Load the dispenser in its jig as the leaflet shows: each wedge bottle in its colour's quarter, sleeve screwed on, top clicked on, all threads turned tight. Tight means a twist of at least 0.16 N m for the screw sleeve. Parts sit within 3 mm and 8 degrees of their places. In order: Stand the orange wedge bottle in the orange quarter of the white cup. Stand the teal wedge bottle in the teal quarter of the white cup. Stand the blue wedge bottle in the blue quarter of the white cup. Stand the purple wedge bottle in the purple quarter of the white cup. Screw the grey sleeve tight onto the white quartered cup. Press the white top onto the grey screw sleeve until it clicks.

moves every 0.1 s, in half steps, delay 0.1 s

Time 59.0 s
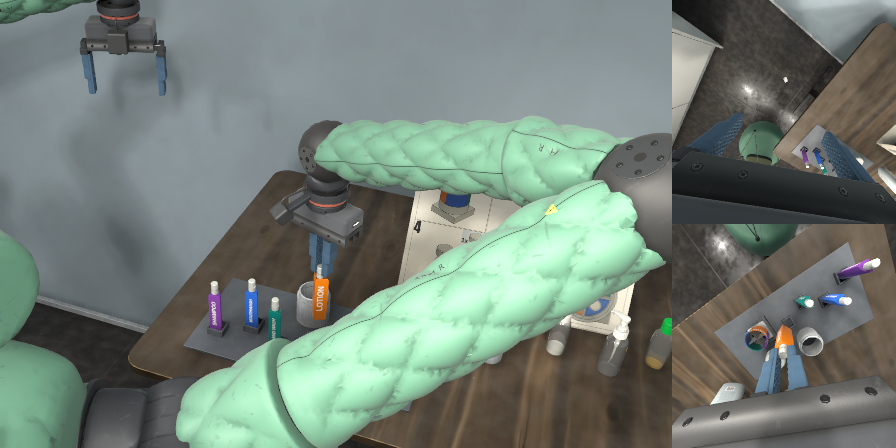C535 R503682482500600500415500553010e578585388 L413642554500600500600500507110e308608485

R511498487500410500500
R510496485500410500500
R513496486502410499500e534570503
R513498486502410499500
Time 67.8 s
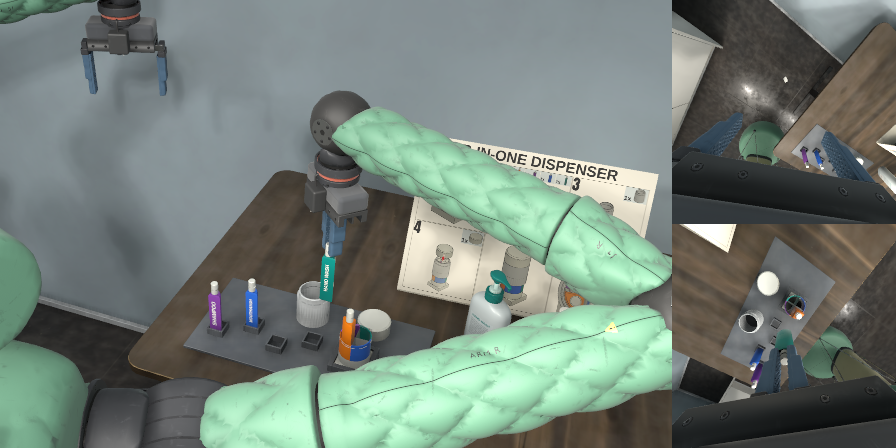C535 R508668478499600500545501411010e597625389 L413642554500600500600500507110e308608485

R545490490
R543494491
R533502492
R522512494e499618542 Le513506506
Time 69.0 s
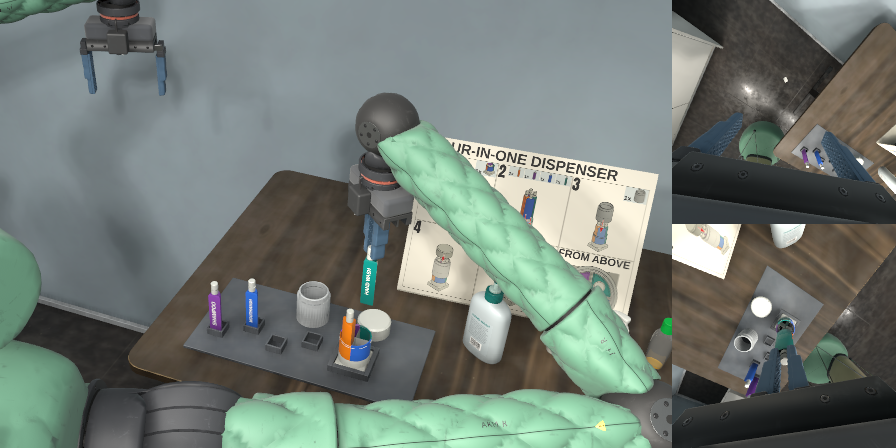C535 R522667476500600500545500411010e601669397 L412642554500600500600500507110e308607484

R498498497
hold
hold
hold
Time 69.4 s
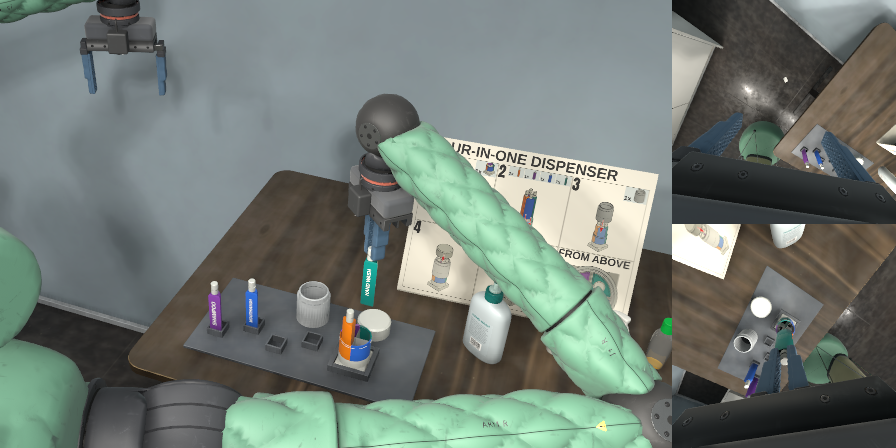C535 R522668476500600500545500411010e601669397 L413642554500600500600500507110e308607484

R501514497e500508496
R500536496e499528494
R498558497e498548492
R499570498e497560488
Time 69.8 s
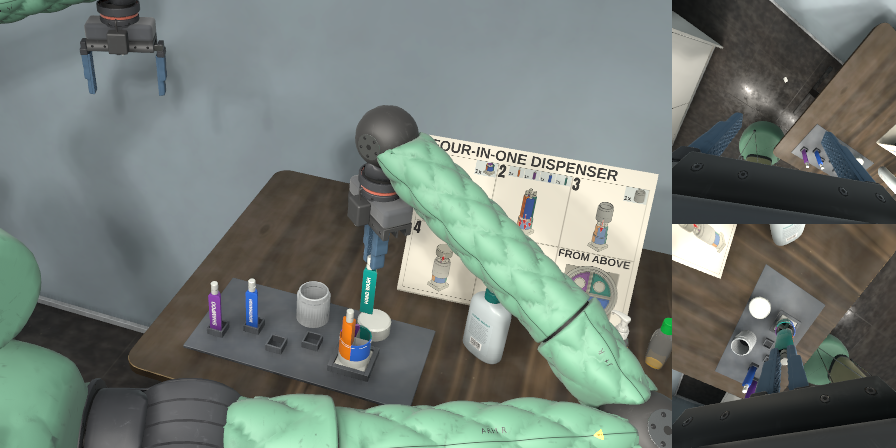C535 R522674476500600500545500411010e601673397 L412642554500600500600500507110e308607484

R498564497e496544486
R498548497e501520481
R498544497e501506478
R498554497e500506477
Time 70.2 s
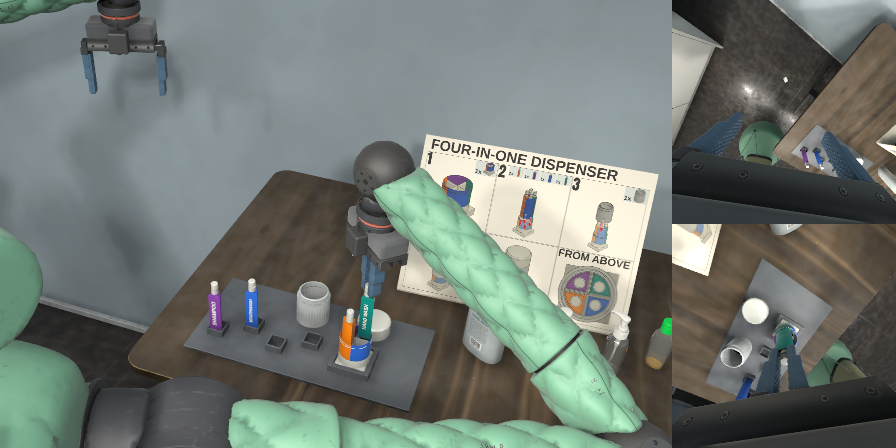C535 R522687476500600500545500411010e600683394 L413642554500600500600500507110e308607484

R499548498e501502481
R499532498e502498487
R499514498e502490492
R499506498502500499515e501484497
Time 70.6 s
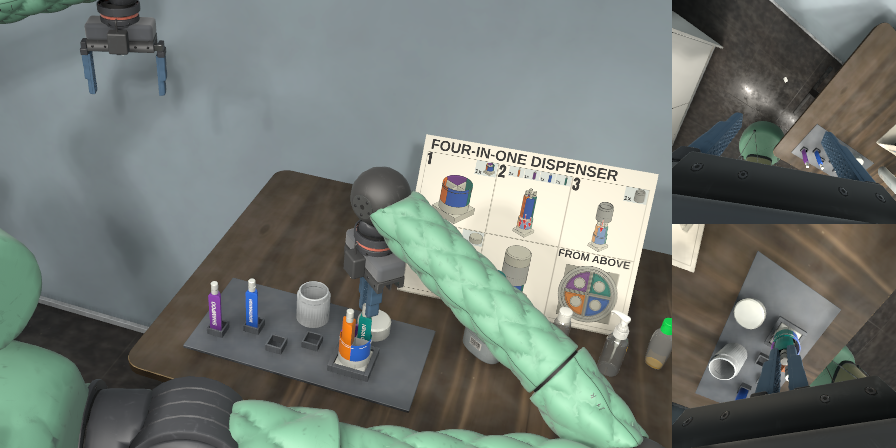C535 R522697476500600500545500411010e601686389 L413642554500600500600500507110e308608484

Re502486499
R498500497500500500500
hold
R499496498
hold
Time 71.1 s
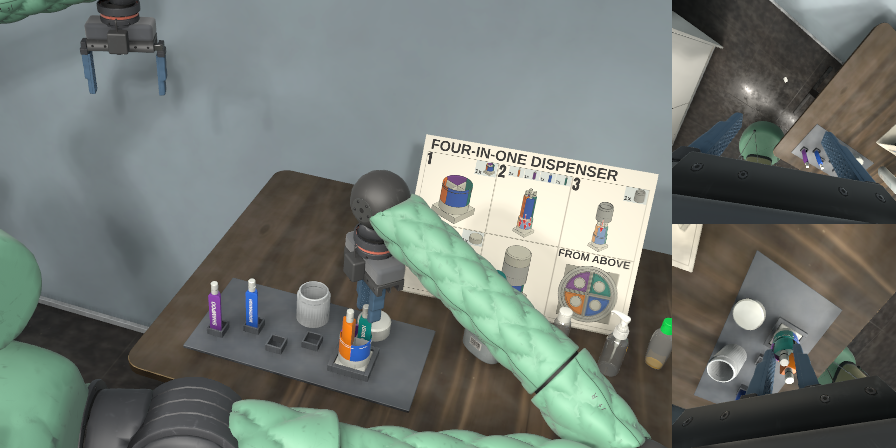C535 R522698476500600500545500411025e601685388 L413642554500600500600500507110e308608484

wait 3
R498496497
R496494498
R496494498
hold
hold
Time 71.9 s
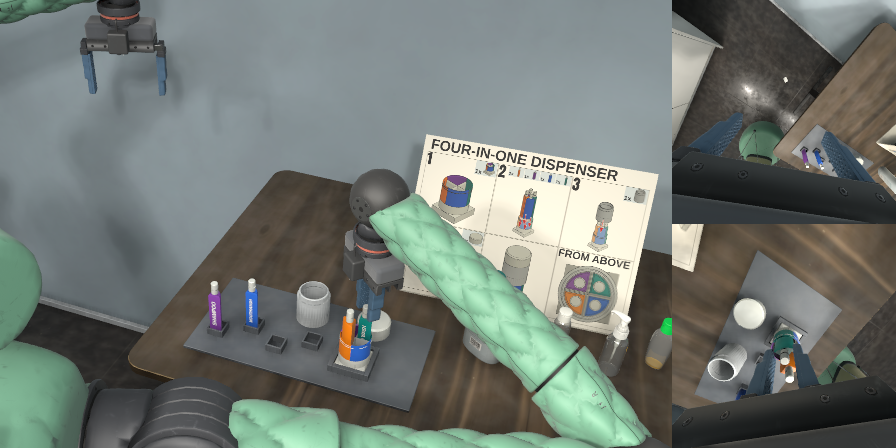C535 R522697476500600500545500411025e601684388 L413642554500600500600500507110e308607484

R499480498
R499460498
R498428497
R493408500
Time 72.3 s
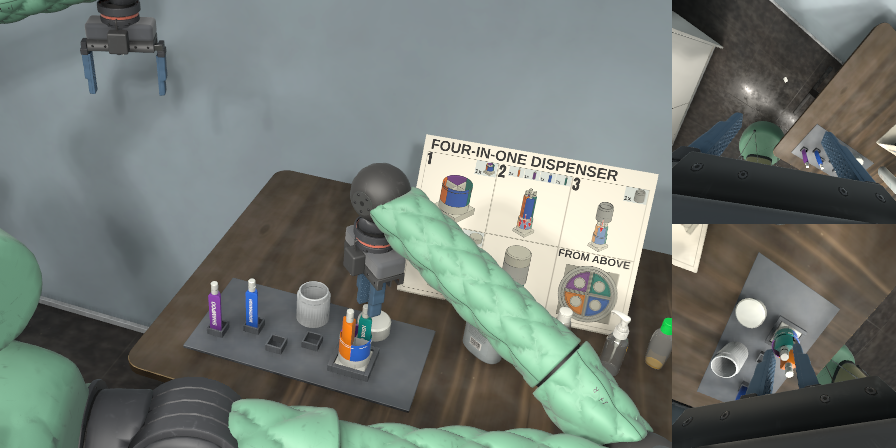C535 R522693476500600500545500411025e601682389 L413642554500600500600500507110e308607484

R462440511
R429480521
R414504527
R412516528
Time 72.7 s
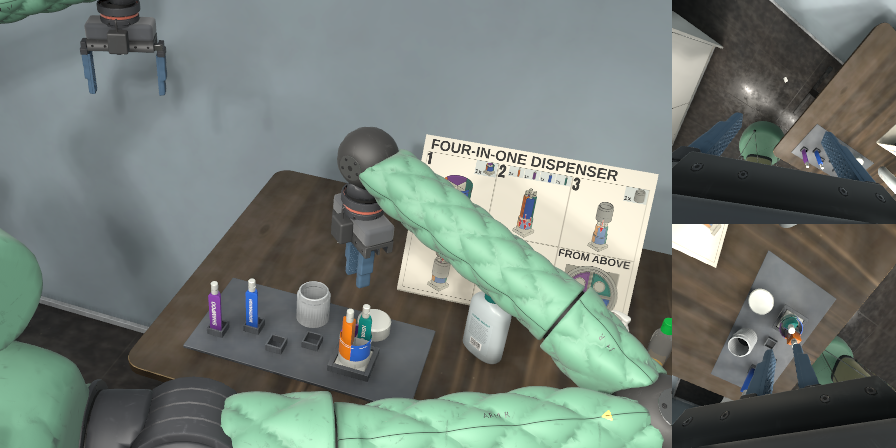C535 R517681478500600500545500411025e602659395 L413642554500600500600500507110e308608484

R409524527
R406526529
R400528531
R402526530e427392601
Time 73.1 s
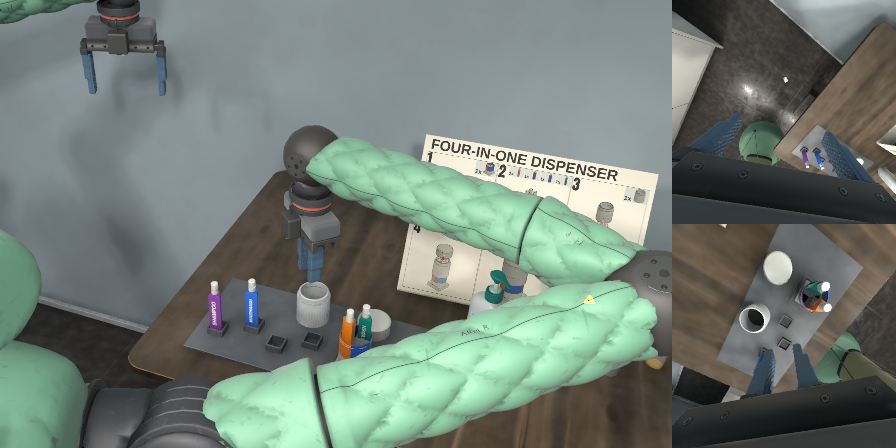C535 R495686486501600500545499410025e593623408 L413642554500600500600500507110e308607484

R408524528e429420600
R433518521
R458512511501498502500
R479504503
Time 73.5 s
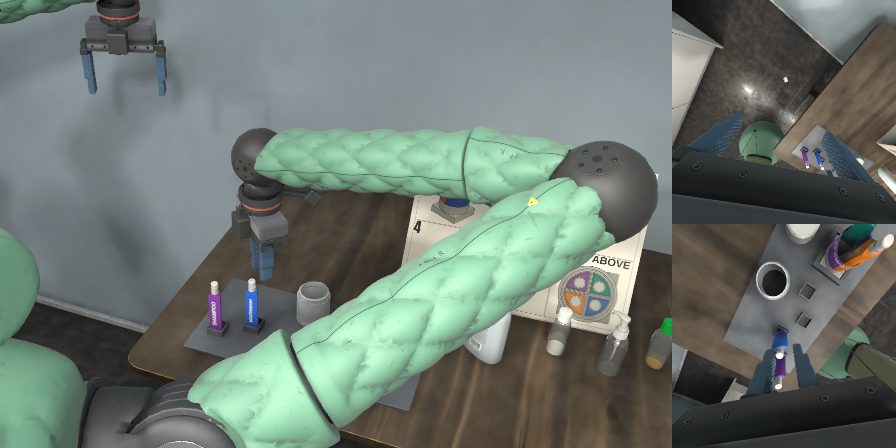C535 R477692492501600500545499410025e579603426 L412642554500600500600500507110e308607485

hold
hold
hold
R499514498
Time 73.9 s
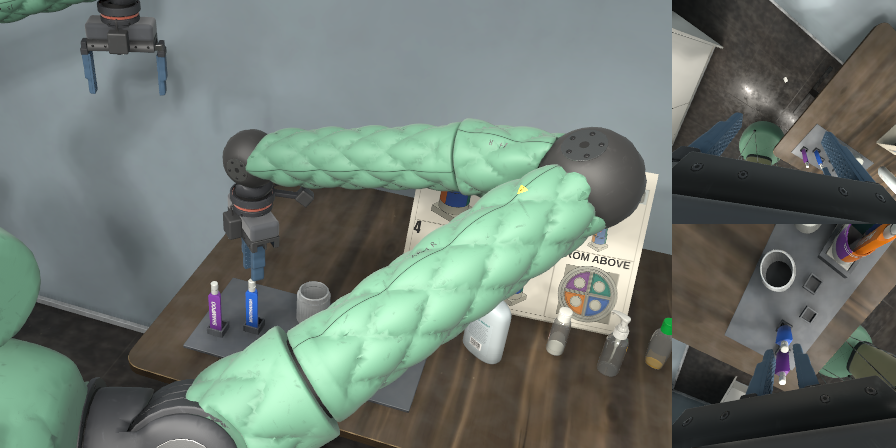C535 R474693493500600500545500411025e577602428 L413642554500600500600500507110e308607484

R499530498
R501532497
R501524497
R498512497
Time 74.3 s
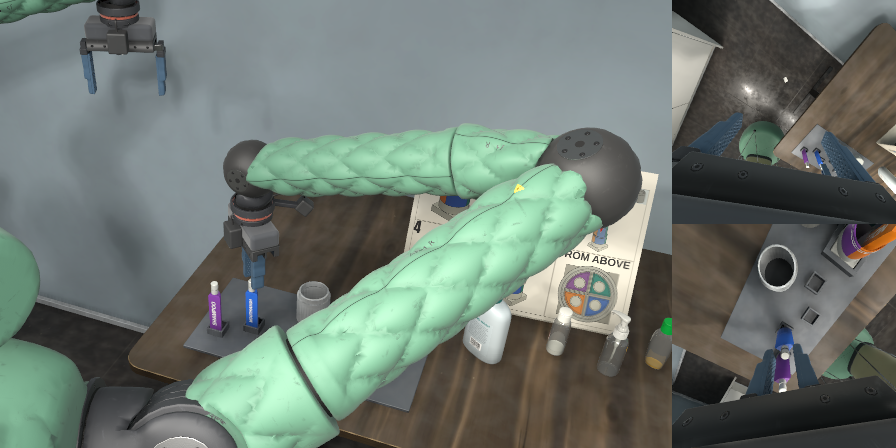C535 R474698493500600500545500411025e576603430 L412642554500600500600500507110e308607484

hold
hold
R499496498500500500474
hold
hold
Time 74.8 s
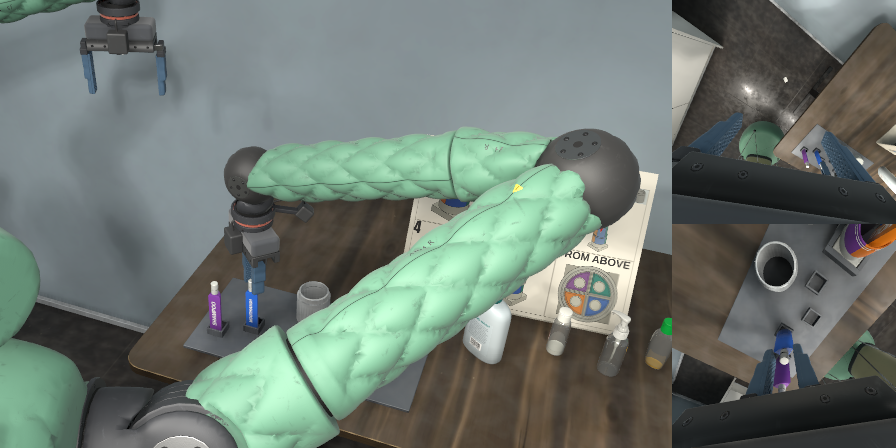C535 R474700493500600500545500411025e576604431 L412642554500600500600500507110e308607484

hold
hold
hold
hold
hold
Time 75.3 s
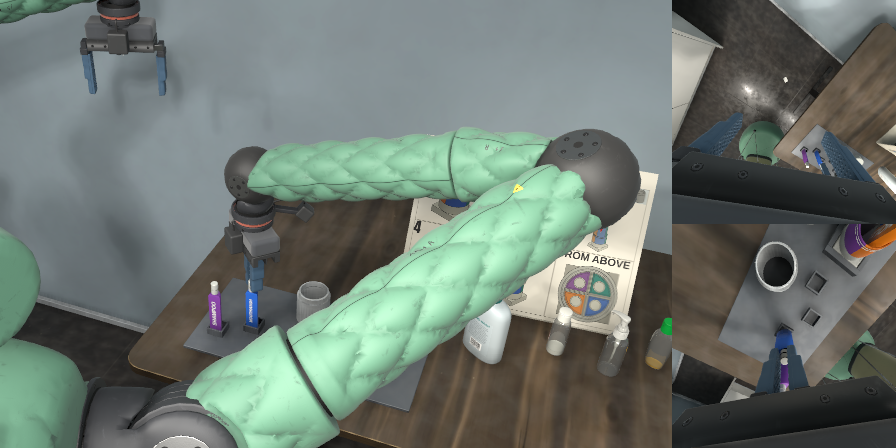C535 R474700493500600500545500411010e576604431 L413642554500600500600500507110e308607484

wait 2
R498482497
R499462498500502500500
R504434495500506500500
R515414489500516500500
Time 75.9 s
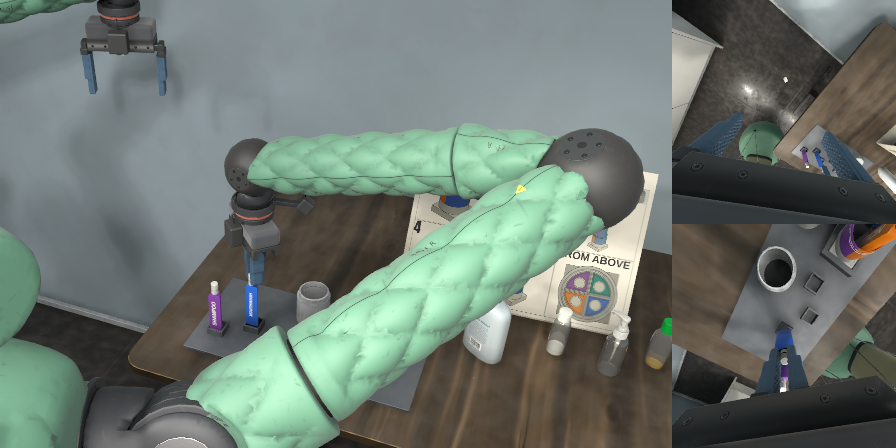C535 R475695493500600500544500410010e577603429 L413642554500600500600500507110e308607484

R541420476500544500500e532514440
R571438463500570500500e552542419
R583452456500582500500e557562416
R585456455499586498500e555572419
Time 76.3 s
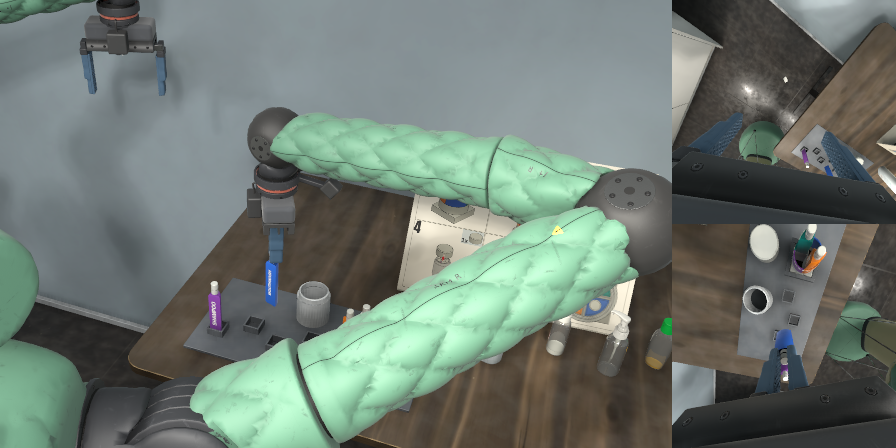C535 R486679487499600501507501400010e585607414 L413642553500600500600500507110e308607484

R583460456499584498500e548586428
R580460458499580498500e543604443
R574462459499576498500e537618460
R572464460497574499500
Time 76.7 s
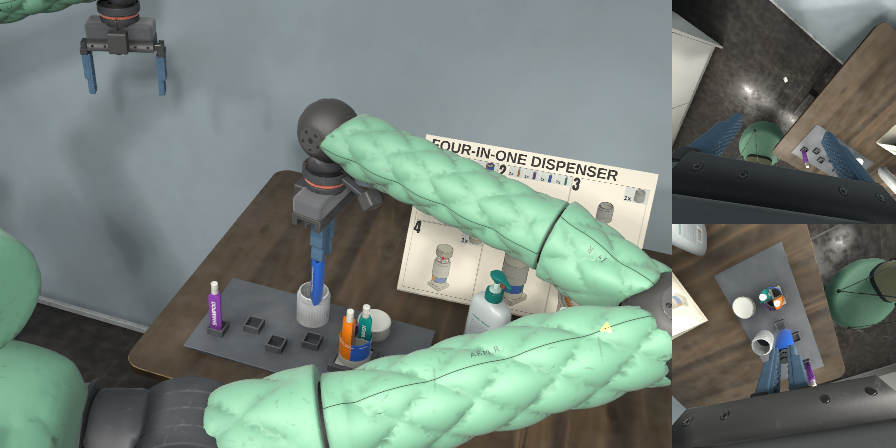C535 R502672479499600501454501411010e597628396 L413642554500600500600500507110e308607484

R567470463497568499500
R558480468499558498500
R541494479499542498500
R521506488499524498500e500544500 Le511508507
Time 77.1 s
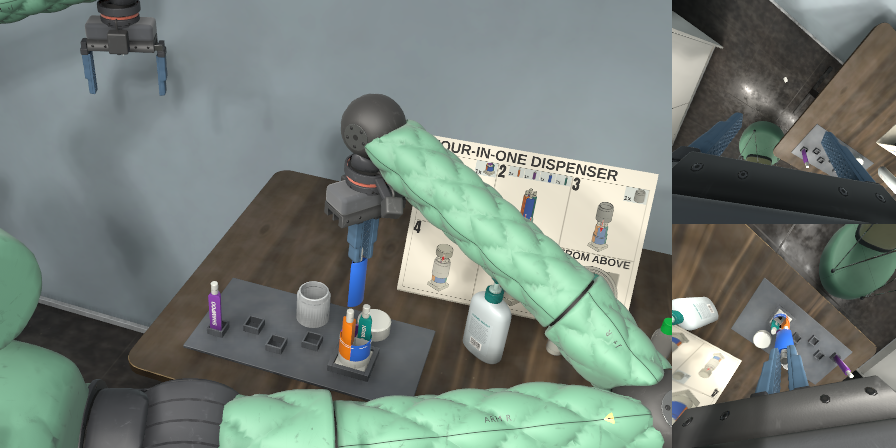C535 R517666471499600501417500445010e602661394 L413642554500600500600500507110e308607484

R508508490499512498500e499510491
Re500500493
R501500497
hold
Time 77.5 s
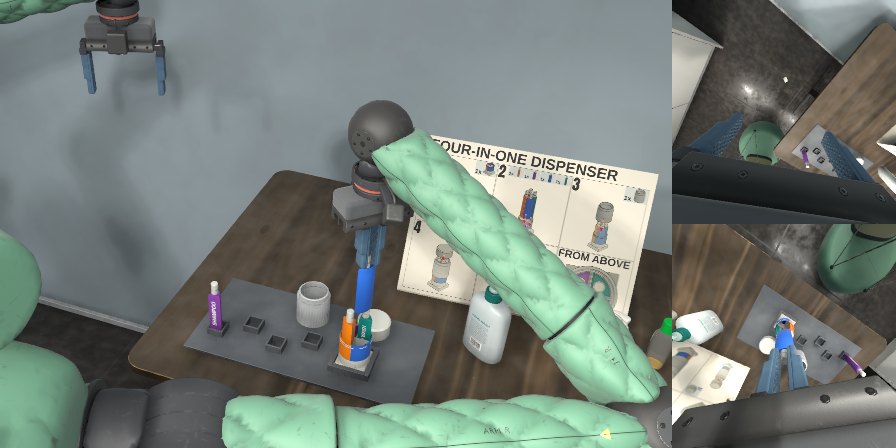C535 R520667470500600500411500455010e602668394 L412642554500600500600500507110e308608484

hold
R499514498
R498534497
R498558497
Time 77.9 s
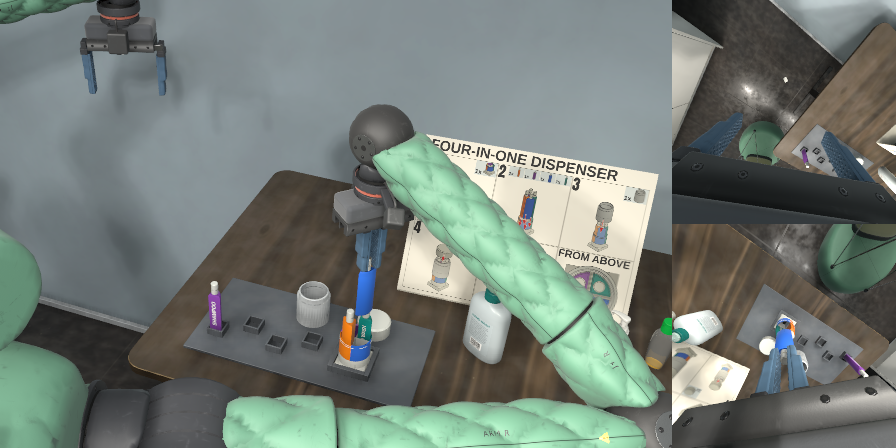C535 R520669470500600500411500455010e602670394 L413642554500600500600500507110e308608485

R499574498e494564490
R499564498e495540484
R498546497e500512479
R496546498e502506476
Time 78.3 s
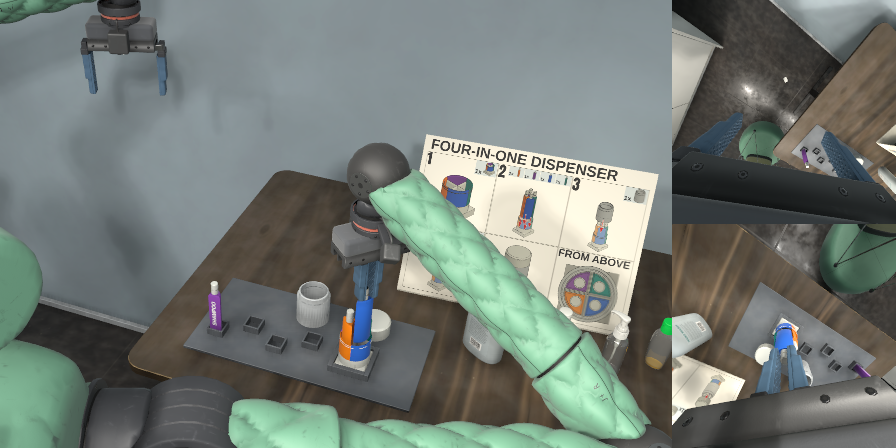C535 R520683470500600500411500455010e601683391 L413642554500600500600500507110e308607485

R498554497e499516478
R499546498e499514482
R499530498e500502488
R499514498e502492492
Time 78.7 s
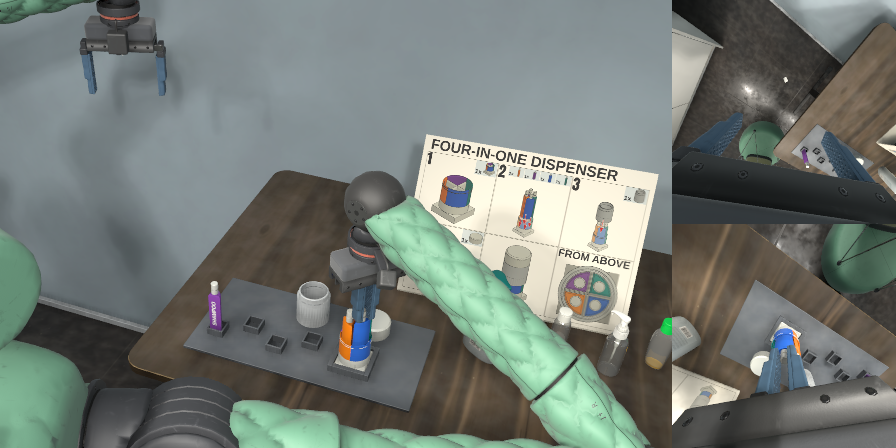C535 R520695470500600500411500455010e601687386 L413642554500600500600500507110e308608485

R498504497500500500515e501488497
hold
hold
hold
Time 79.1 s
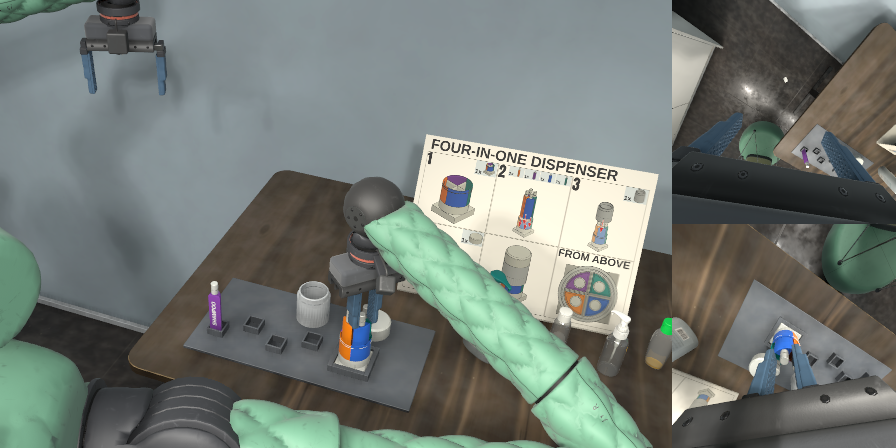C535 R520697470500600500411500455025e601686385 L412642554500600500600500507110e308607485

hold
R499496498
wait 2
R499478498
R497456499
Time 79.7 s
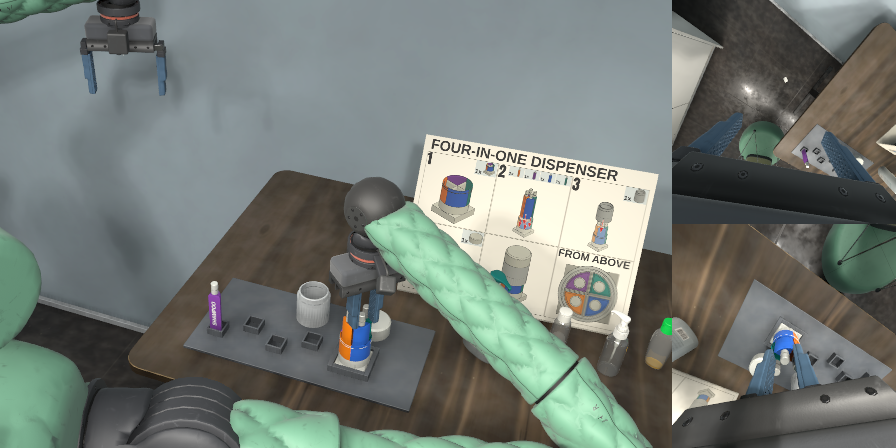C535 R520697470500600500411500455025e601686385 L413642554500600500600500507110e308607485

R495424499500498500500
R488408500500492500500
R453438511500468500500
R419482524500442500500
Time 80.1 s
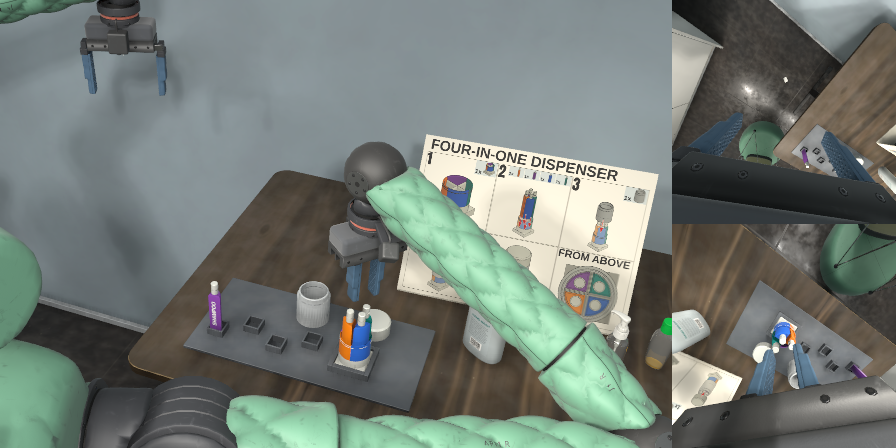C535 R518681471500600500414500449025e602676389 L413642554500600500600500507110e308607485

R403510529500430500500
R400518531500426500500e471340570
R399520529500426500500e460354582
R394524529501424502500e444364595
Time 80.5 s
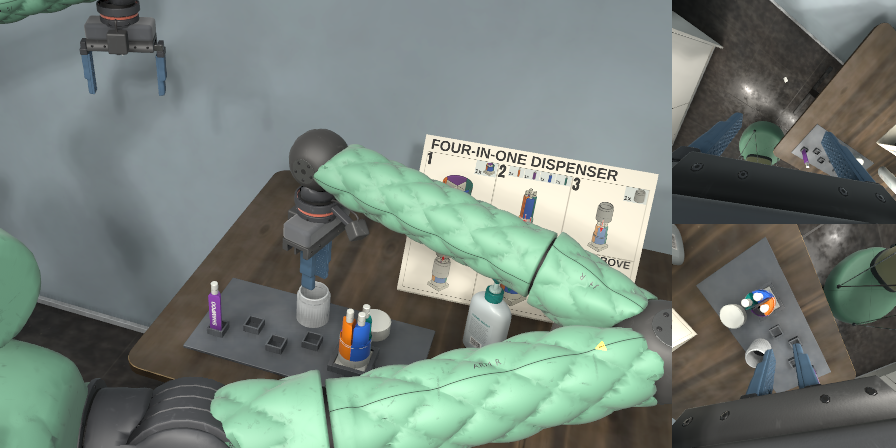C535 R497684478501600499451500413025e599642401 L412642554500600500600500507110e308608485

R395524531501424502500e435386603
R389524532501418502500
R387524533501418502500
R403520529501430502500
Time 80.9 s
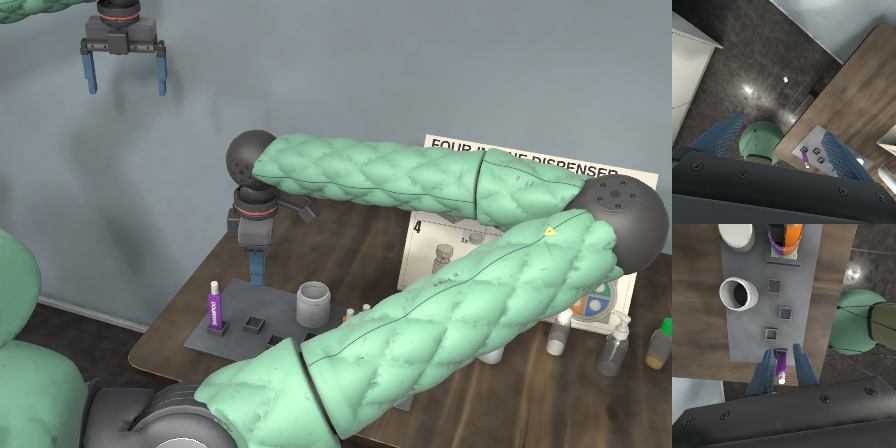C535 R474689485501600500508499400025e585614423 L413642554500600500600500507110e308607485

R423518522501444502500e439472586
R451510512501464502500
R474506506501480502500
R487500501501490502500
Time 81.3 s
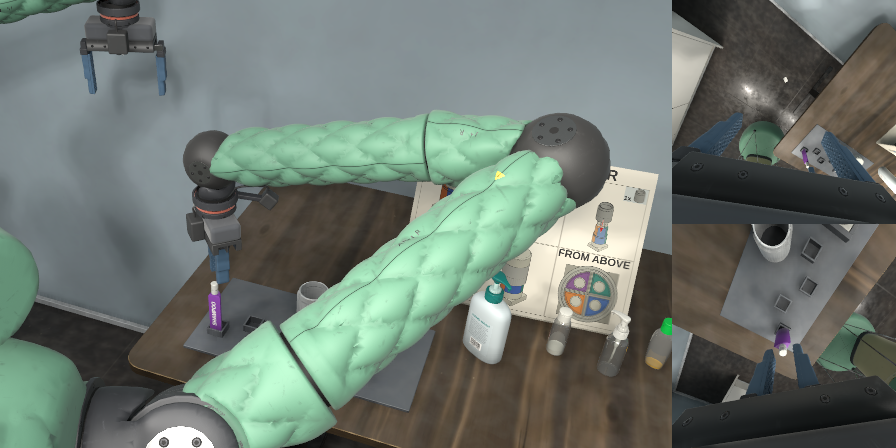C535 R460692490501600500543499410025e571604440 L413642554500600500600500507110e308607485

hold
hold
hold
R499514498
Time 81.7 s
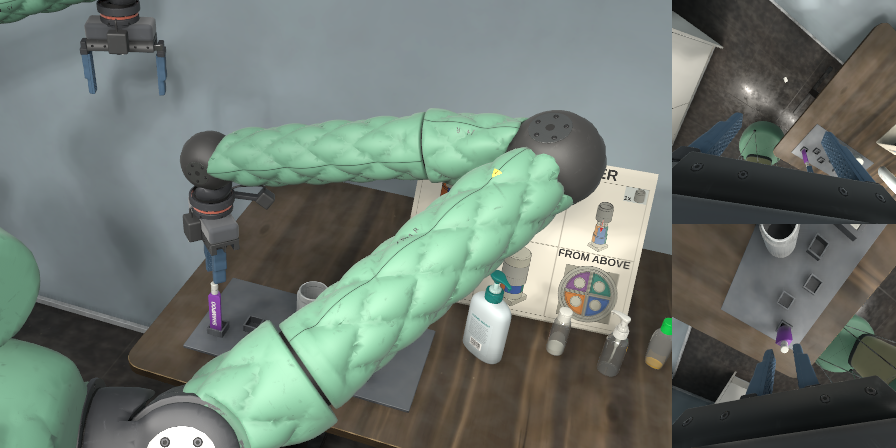C535 R459693490500600500545500411025e570604442 L412642554500600500600500507110e308607484

R499530498
R499532498
R499524498
R498512497
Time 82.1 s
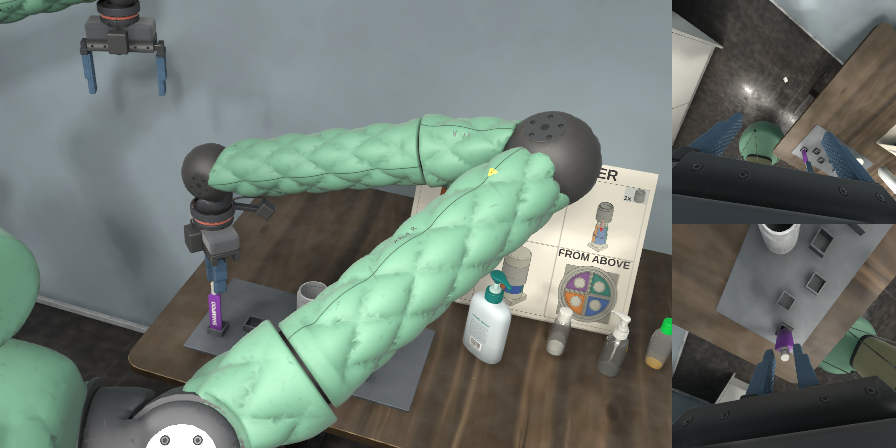C535 R459699490500600500545500411025e570605444 L413642554500600500600500507110e308607485

R498502497
hold
R499496498500500500474
hold
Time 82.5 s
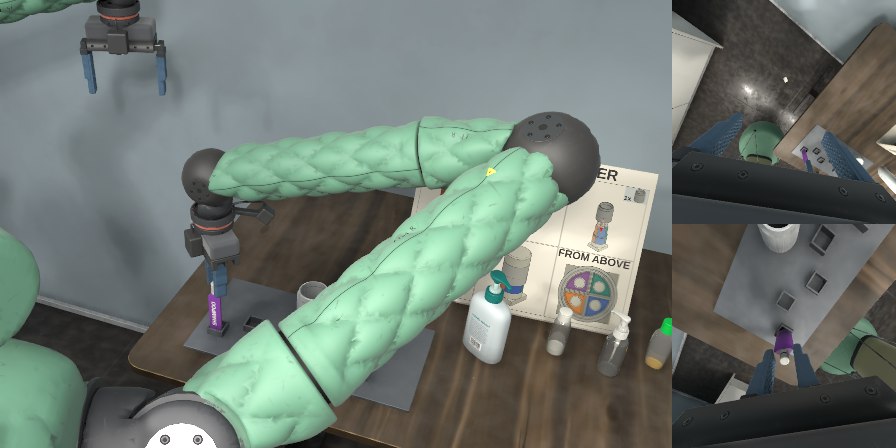C535 R459700490500600500545500411025e569605444 L413642554500600500600500507110e308607484

hold
hold
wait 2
R499482498
R499462498
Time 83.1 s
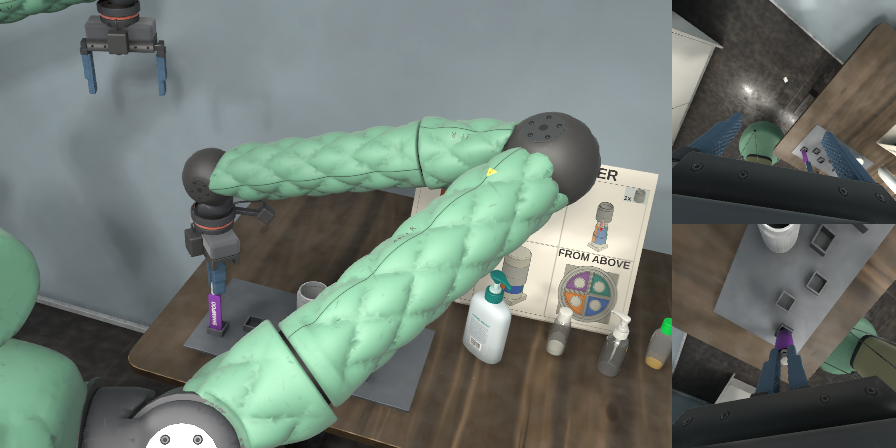C535 R459700490500600500545500411010e569605444 L413642554500600500600500507110e308607484

R505434497500494500500e511496480
R519414493500484500500e524504465
R555424487500458500500e552534442
R587442479500430500500e574570424
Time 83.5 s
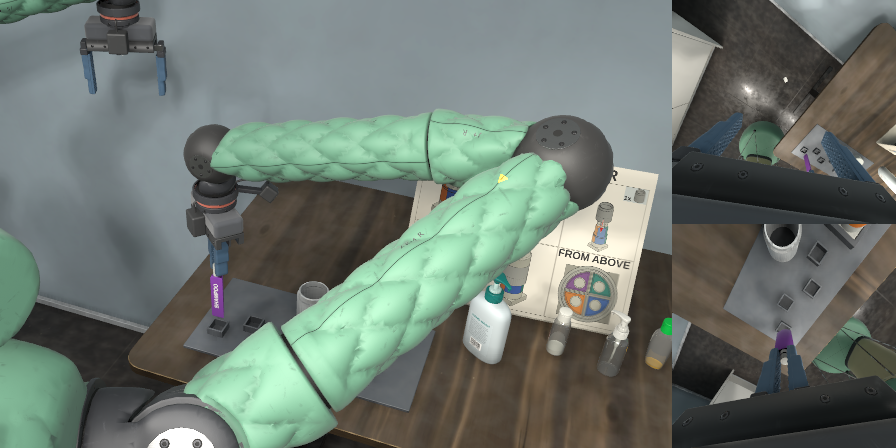C535 R461687490500600500550500414010e573604438 L412642554500600500600500507110e308607484

R604458476500418500500e576590421 L501498497
R609460476499412498500e573596418
R607460477501412497500e560600423
R607462477501412497500
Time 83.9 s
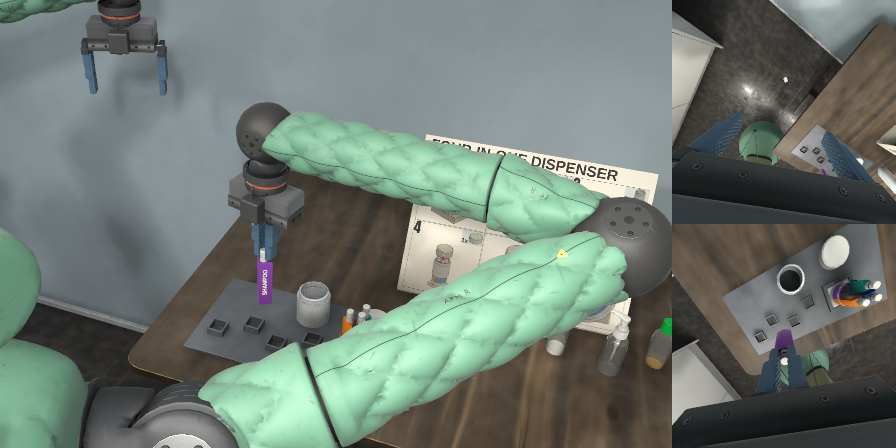C535 R480678486499600500586501448010e590623419 L413642553500600500600500507110e308607485

R602464477499416498500
R598464477499420498500
R582472482499434498500
R564482486499448498500
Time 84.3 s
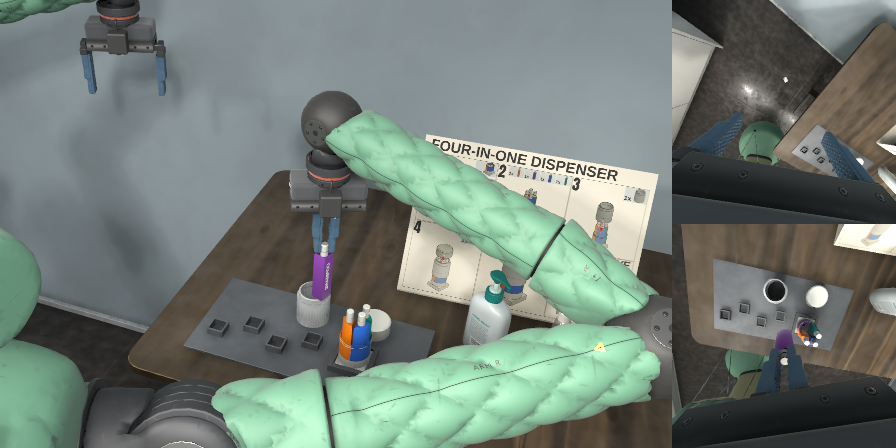C535 R503670481499600500599501511010e599645402 L412642554500600500600500507110e308607484

R536492490501466497500
R518500494502482499500
R507502496
R501500497500498500500
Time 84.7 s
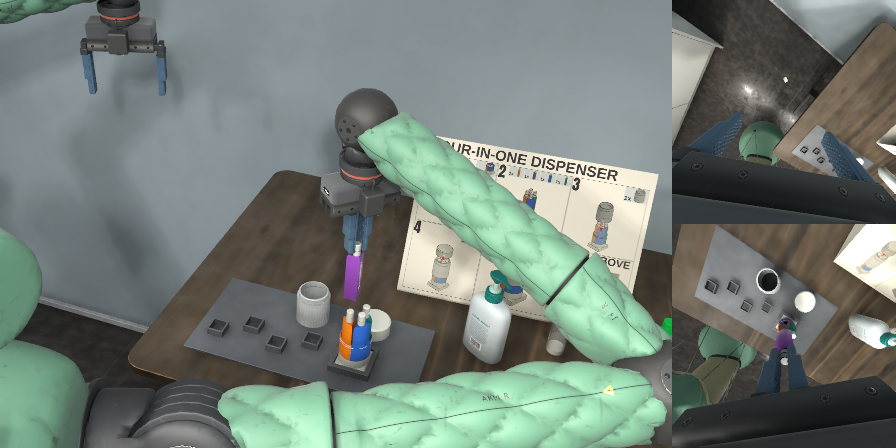C535 R515667478500600500590500544010e601654397 L413642554500600500600500507110e308608485

R499496498
hold
R499500498
R498514497
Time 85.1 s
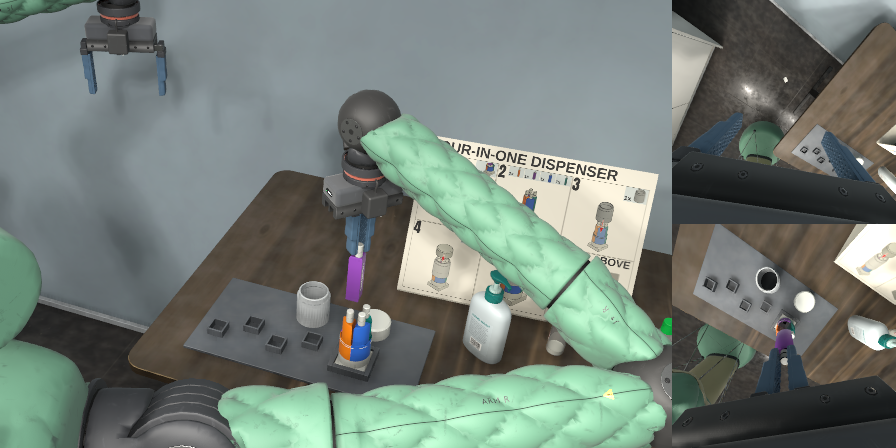C535 R516668478500600500589500546010e601654396 L413642554500600500600500507110e308607485

R498532497
R497558499
R497574499
R498564497
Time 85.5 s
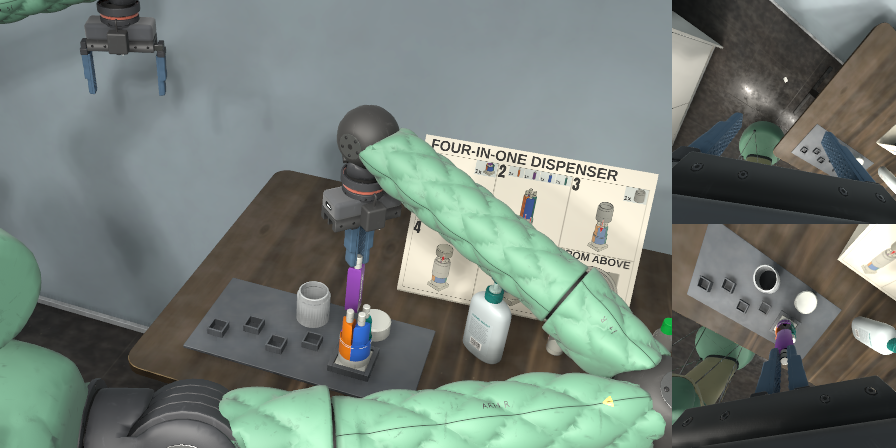C535 R516676478500600500589500546010e602658395 L413642554500600500600500507110e308607485

R498544497
R498548497
R498554497
R499544498
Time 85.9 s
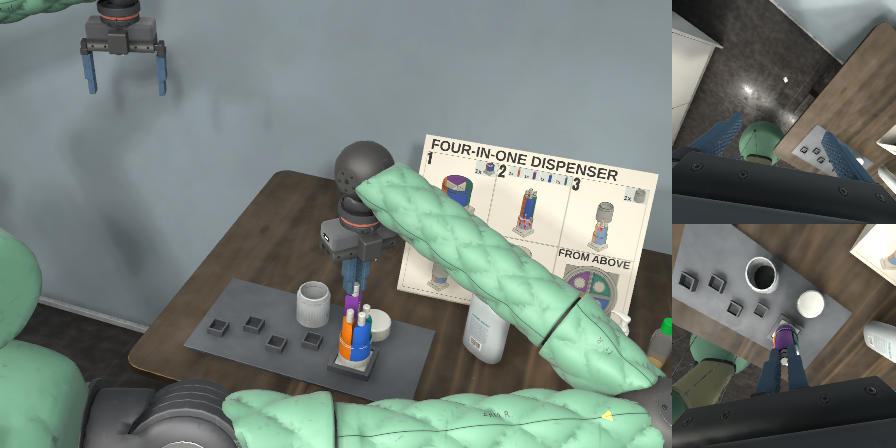C535 R516689478500600500589500546010e602665392 L413642554500600500600500507110e308607485

R499528498
R498516497
R498504497500500500515
R499498498
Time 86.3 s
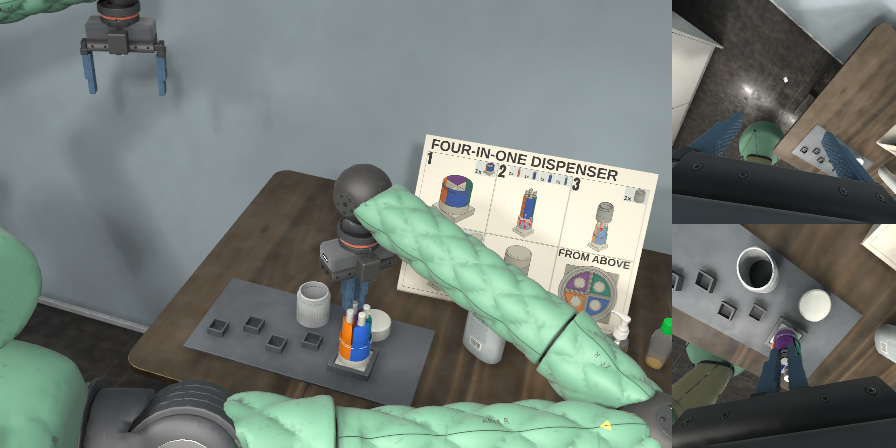C535 R516697478500600500589500546010e602668391 L413642554500600500600500507110e308607485

hold
hold
hold
hold
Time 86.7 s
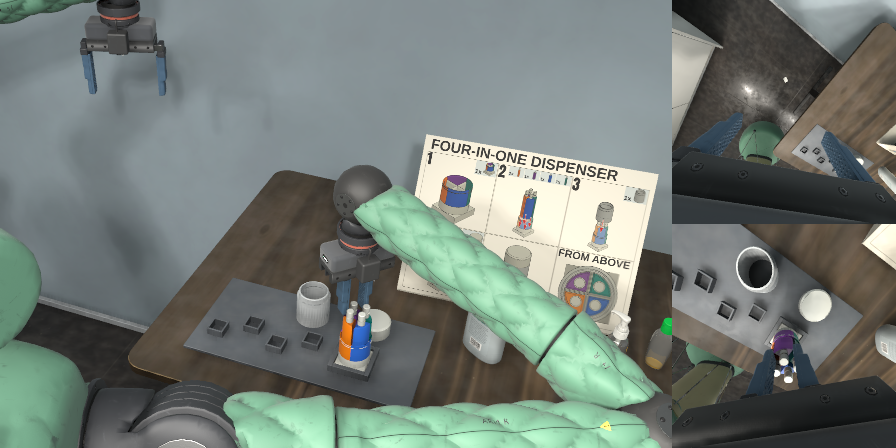C535 R516697478500600500589500546025e602668391 L413642554500600500600500507110e308608485

R496482498
R496462498
R499432498
R495416503500500500540
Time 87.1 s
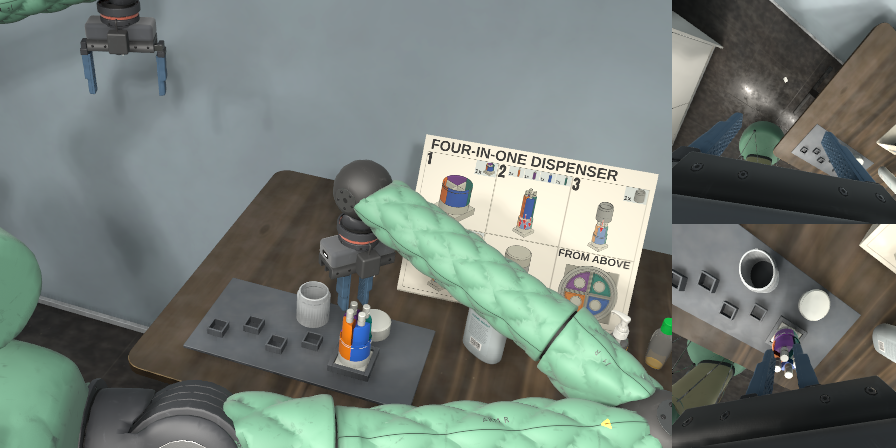C535 R516695478500600500589500546025e602667391 L413642554500600500600500507110e308607485

R477456528500498500540
R459516556500498500540e486414559
R451554570499498498540e481416574
R448570570500496500527
